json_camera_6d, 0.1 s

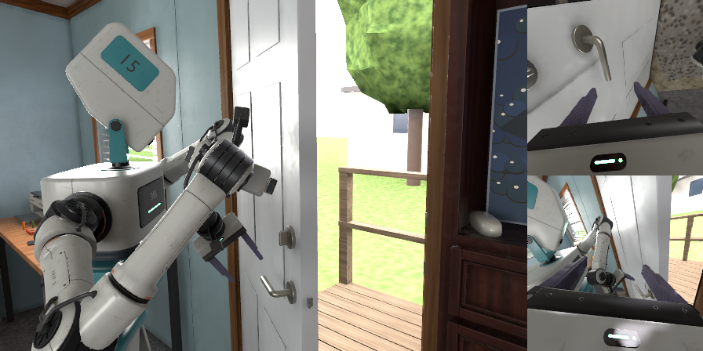R -61 -7 808, -4 2 100, 93 37 3, 128. L -53 250 1097, 42 67 61, -79 60 -11, 87. Camera 1410, -3 -99 -15
{"right": {"position": [-0.061, -0.007, 0.808], "rotation": [0.371, -0.928, 0.032, 0.928, 0.372, 0.026], "gripper": 0.128}, "left": {"position": [-0.053, 0.250, 1.097], "rotation": [0.443, 0.434, -0.785, -0.791, 0.601, -0.114], "gripper": 0.087}}

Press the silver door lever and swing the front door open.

{"done": true}
